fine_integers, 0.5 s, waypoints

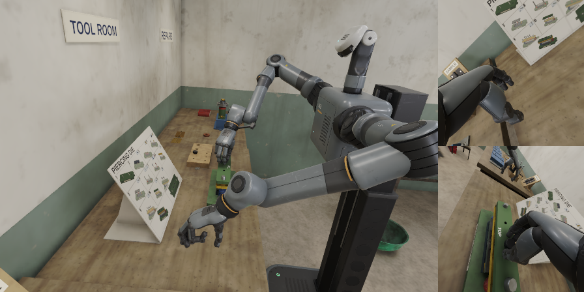R 493 -65 142, 3 4 -100, 39 92 4, 29, tips 17 24 123, 26 69 125, 6 70 124, -13 41 66. L 520 420 113, 0 0 -100, -100 -4 0, 65, tips 17 -6 123, 27 -87 125, 6 -87 125, -13 -40 66. Base. Camera 451 976 633, 7 -92 -38, -99 -10 6
49301,-6510,14224,6244,30571,637,2867,1653,2431,12321,2556,6934,12466,560,6963,12412,-1317,4073,6559,52000,42038,11263,-22598,21756,19,6500,1702,-581,12344,2726,-8735,12481,560,-8726,12476,-1311,-4021,6636,0,0,0

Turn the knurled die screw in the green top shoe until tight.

49340,-6680,14168,-753,31115,415,2851,1662,2425,12323,2530,6966,12459,560,6897,12407,-1327,4029,6640,52002,42021,11307,-22594,21757,15,6498,1694,-594,12346,2743,-8715,12482,560,-8805,12412,-1328,-4019,6647,2,1,-1
